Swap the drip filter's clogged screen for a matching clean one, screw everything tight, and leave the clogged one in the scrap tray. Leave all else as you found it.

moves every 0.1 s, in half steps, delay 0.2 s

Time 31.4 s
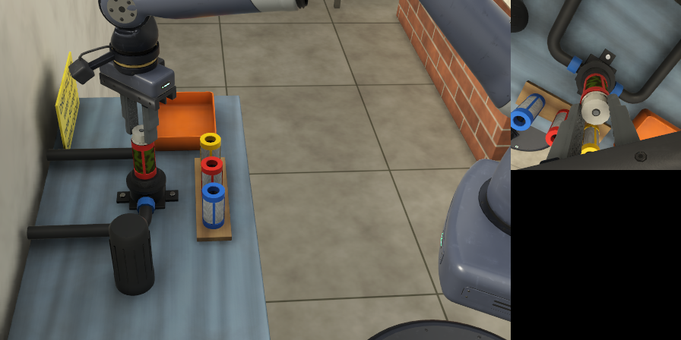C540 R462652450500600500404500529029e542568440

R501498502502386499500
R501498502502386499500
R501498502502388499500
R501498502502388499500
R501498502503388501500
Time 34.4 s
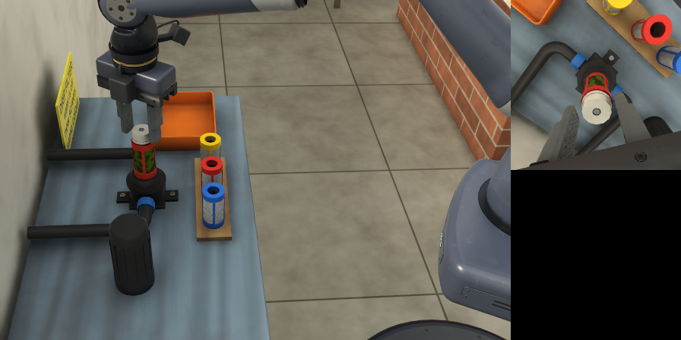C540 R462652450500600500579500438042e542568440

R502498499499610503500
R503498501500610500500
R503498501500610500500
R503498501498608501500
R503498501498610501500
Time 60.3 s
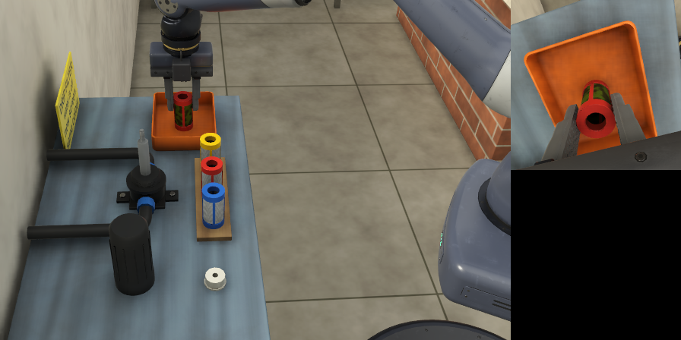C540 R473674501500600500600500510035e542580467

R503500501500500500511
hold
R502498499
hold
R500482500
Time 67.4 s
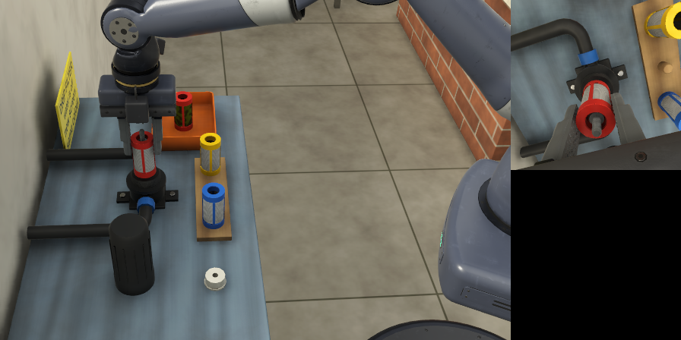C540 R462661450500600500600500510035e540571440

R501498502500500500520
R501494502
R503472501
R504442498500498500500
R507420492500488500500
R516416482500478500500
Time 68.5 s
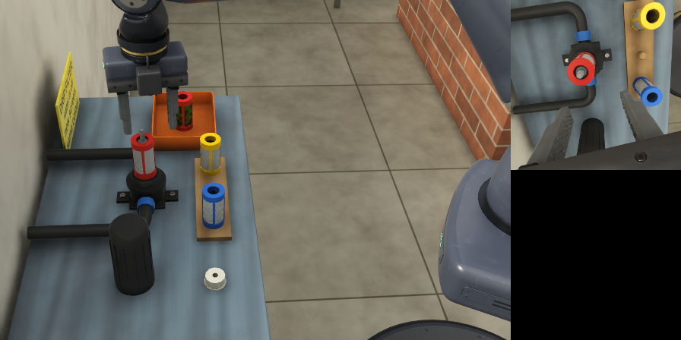C540 R472643436500600500594500535052e552556433

R560522423499472498500
R556532424499472498500
R552544431498472501500
R544560443498470501500
R537578455500470500500
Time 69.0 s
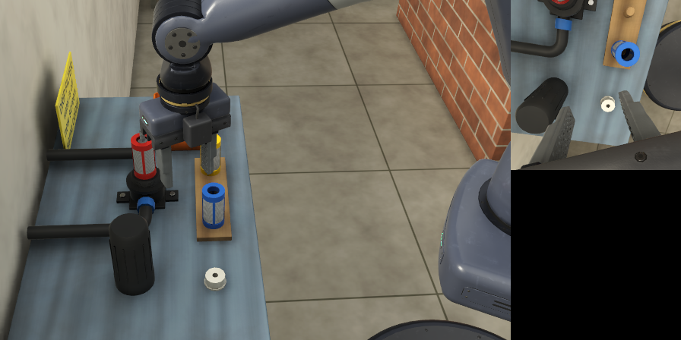C540 R485649417500600500583500556052e560550424

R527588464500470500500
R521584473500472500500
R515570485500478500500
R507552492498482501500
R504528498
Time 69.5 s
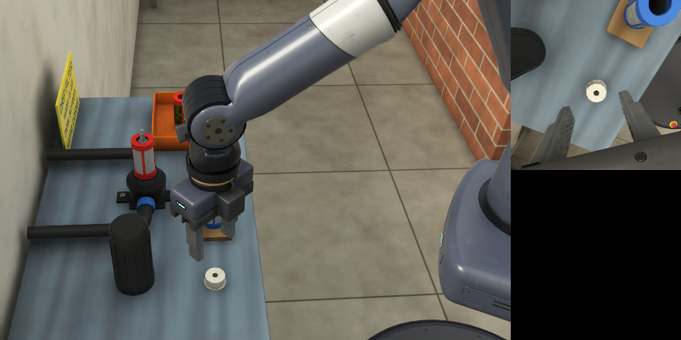C540 R493673406500600501563500578052e554555418

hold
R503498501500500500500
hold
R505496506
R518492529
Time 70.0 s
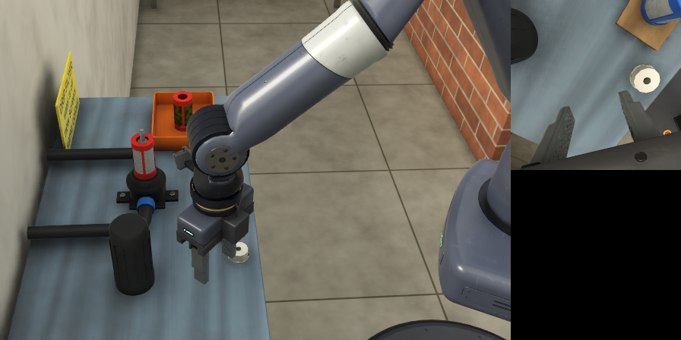C540 R494676405500600500559500581052e552557418

R533490553
R539496563
R536506556
R522506534
hold
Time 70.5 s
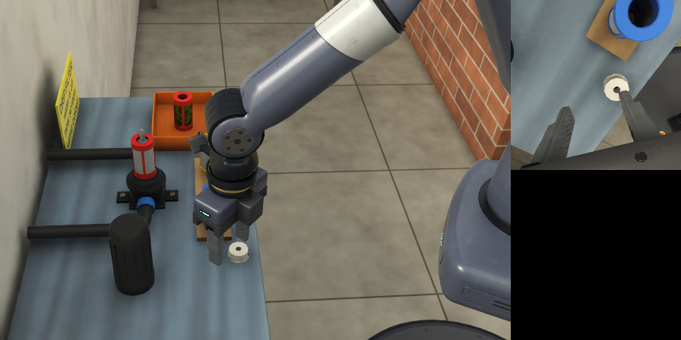C540 R501676417500600500559500581052e556553424

hold
hold
hold
R501518502
R501536502
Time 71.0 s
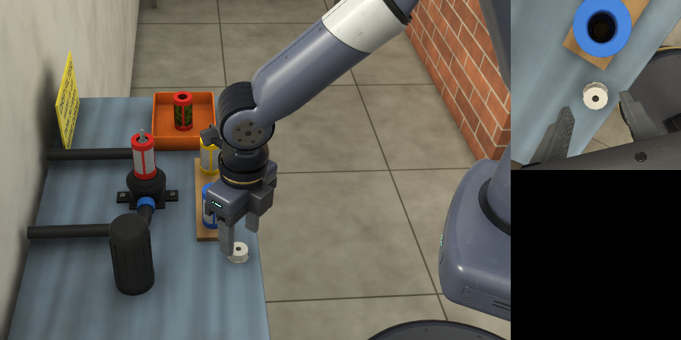C540 R502676419500600500559500581052e557552425

R501538502
R500528500500500500460
R500514500500500500460
R501502502500500500460
R503498501500500500460
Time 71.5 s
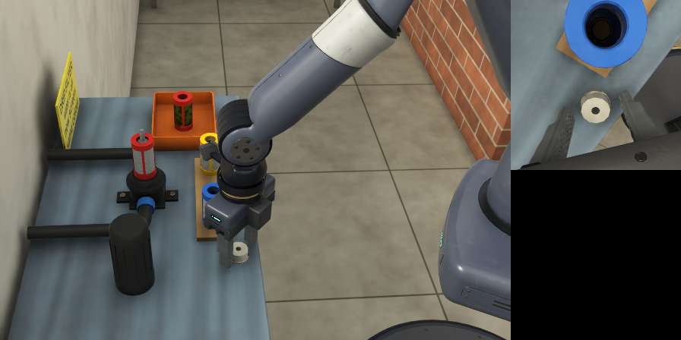C540 R502684419500600500559500581044e552557424

R503498501500500500465
hold
hold
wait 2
R501468502
R498434505
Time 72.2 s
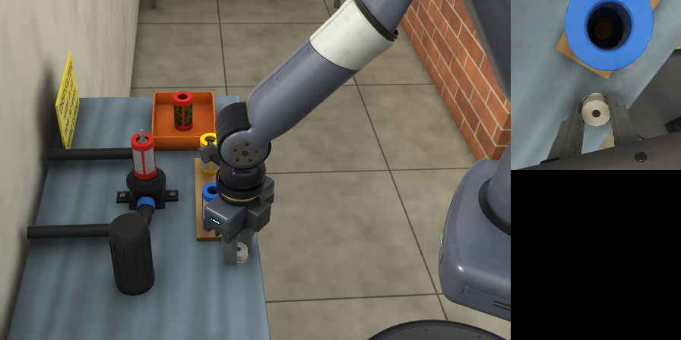C540 R502684419500600500559500581028e552557424

R490410511
R479402521500498500500
R457408537500496500500
R441426549
R429438556500498500500
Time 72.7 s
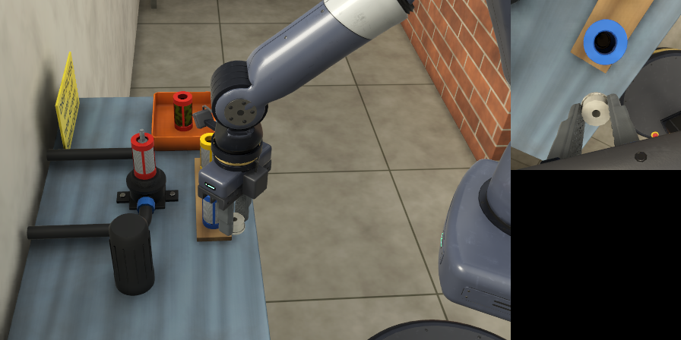C540 R496662423500600500558500582028e561549428

R428446559500496500500
R426450560501496502500
R422450561501496502500
R421456564
R426468560500498500500
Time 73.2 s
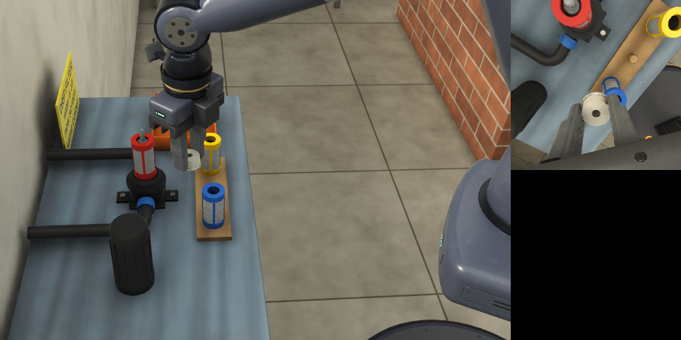C540 R475647439500600500555500583028e553555435

R443492548
R464512532501498502500
R484512514501498502500
hold
hold
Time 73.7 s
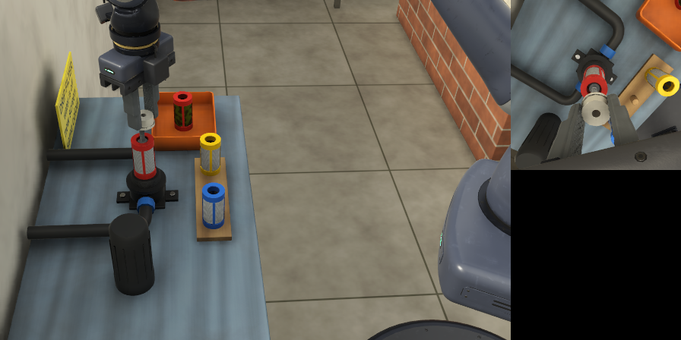C540 R462645450501600500554500584028e544566440

hold
hold
R499506503
R499512503
R501516502
R503516501
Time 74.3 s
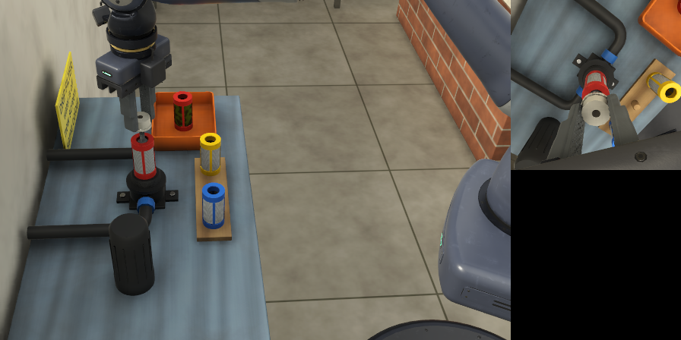C540 R461647450500600500554500584028e543567440

R503516501
R503522501
R503524501
hold
hold
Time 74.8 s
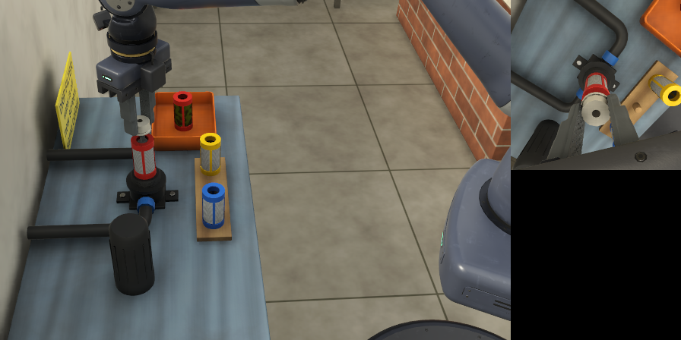C540 R461648450500600500554500584028e543567440

R503506501
R503490501
R503488501
hold
hold
R502496499
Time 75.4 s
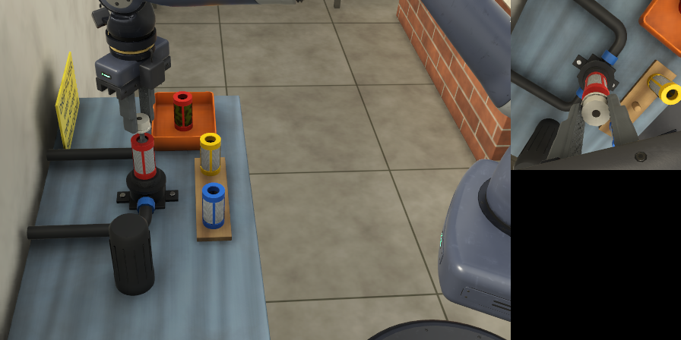C540 R461647450500600500554500584028e543567440

hold
R504506500
R504516500
R503518501
R503520501
R501522502
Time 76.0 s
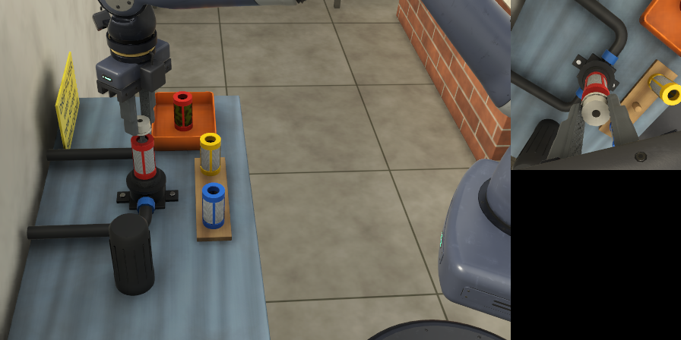C540 R462648450500600500554500584028e543567440

hold
hold
hold
R501498502501546502500
R501498502501592502500
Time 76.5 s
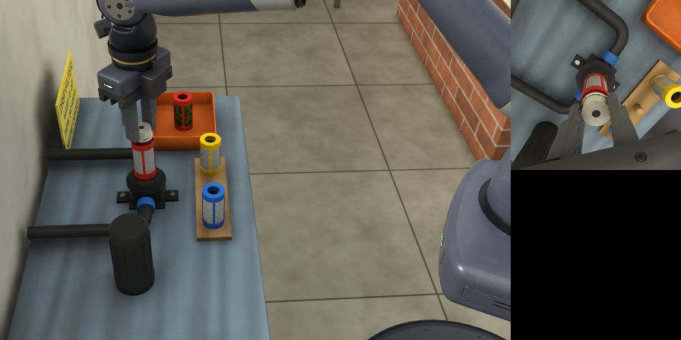C540 R462651450501600500554500584028e542568440

R501498502499608503500
R501498502499610503500
R501498502501608502500
R501498502501608502500
R503498501501610502500
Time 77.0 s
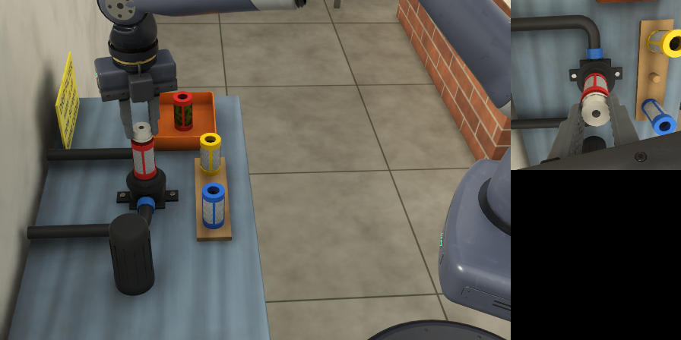C540 R462651450501600500600499504028e542568440

R503498501501610502500
R503498501501608502500
R503498501501610502500
R503498501501610502500
R502498499501612502500
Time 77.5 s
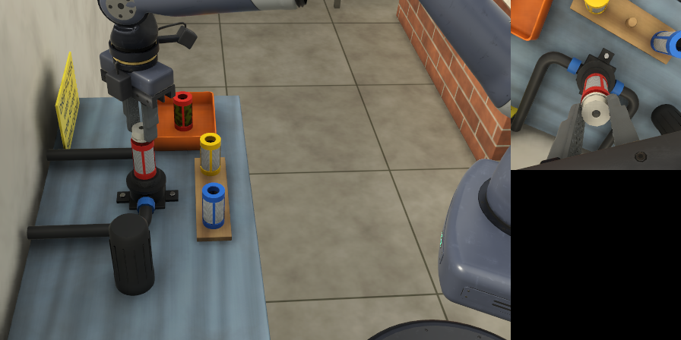C540 R462651450501600499555499416028e543568440

R502498499501612502500
R502498499501610502500
R502498499501608502500
R500498500501608502500
R500498500501610502500
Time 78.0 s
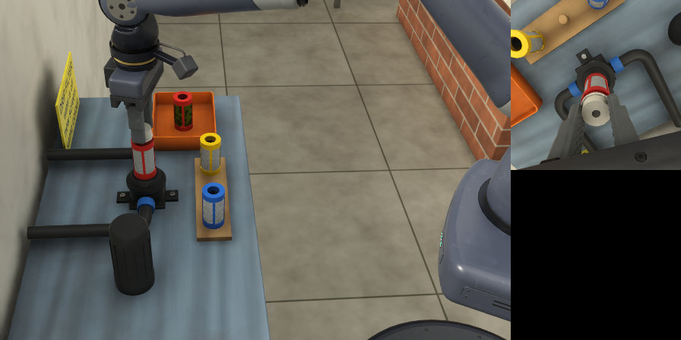C540 R462651450500600499455500411028e543567440

R500498500501612502500
R500498500501610502500
R500496500501608502500
R500496500501610502500
R498496501501610502500
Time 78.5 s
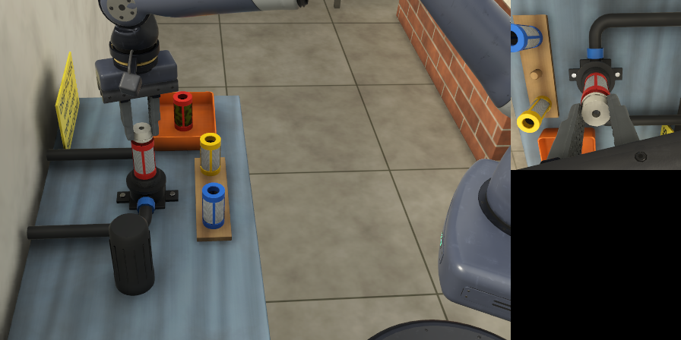C540 R462651450500600500400500493028e543567440

R498496501501610502500
R498496501499604503514
R498496501499566503500
R501498502500516500500
R504500500502458499500
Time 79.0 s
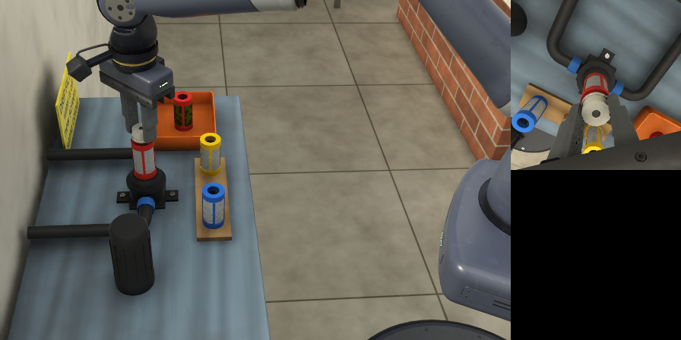C540 R461651450500600500431500572036e542568440

R504498500503412501500
R504496500500392500500
R504498500500392500500
R504500500500392500500
R504498500500388500500
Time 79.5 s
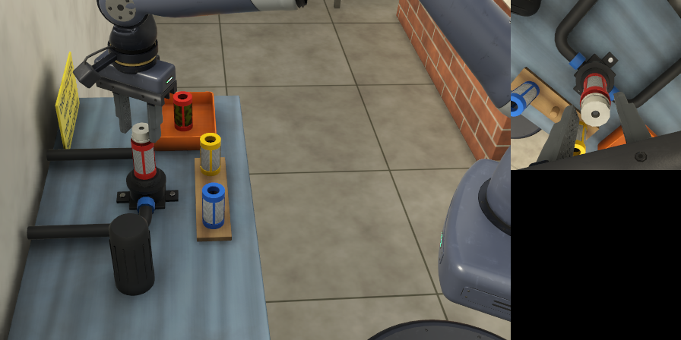C540 R462651450500600500402500520042e543568440

R503498503500390500500
R503498503502392499500
R503498501502392499500
R503498501500388500500
R503498503500392500500
